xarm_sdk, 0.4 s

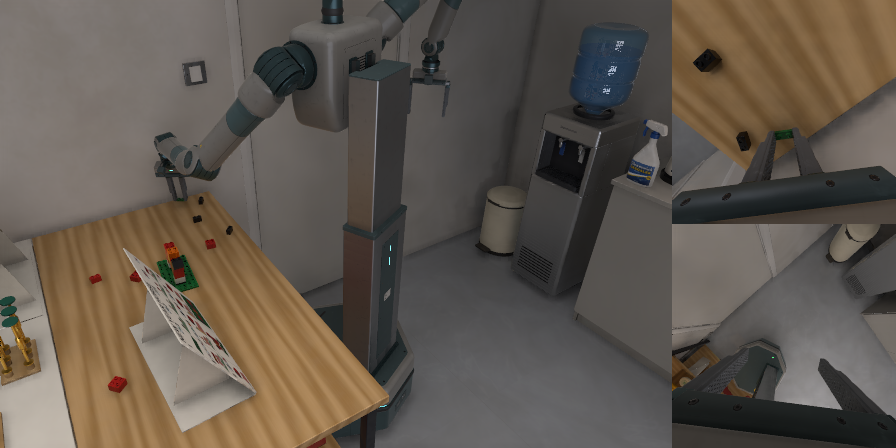R -42 -539 325, 0 0 -100, -95 -31 0, 128. L 696 153 31, 10 -14 -98, 83 56 0, 31. Base. Camera -820 1315 1030, 46 -71 -53, -84 -55 0
right.set_servo_cartesian([-41.8, -539.2, 325.4, -179.8, 0.1, -72.1])
right.set_gripper_position(850)
left.set_servo_cartesian([696.1, 152.6, 31.2, 180.0, 10.0, 124.0])
left.set_gripper_position(205)
base.move(0.0, 0.0, 0.0)

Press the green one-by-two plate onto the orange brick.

right.set_servo_cartesian([-42.3, -538.8, 325.6, -179.8, 0.0, -72.1])
left.set_servo_cartesian([644.1, 198.5, 77.2, 180.2, 9.8, 105.6])
left.set_gripper_position(138)
base.move(-0.1, 0.1, 0.0)
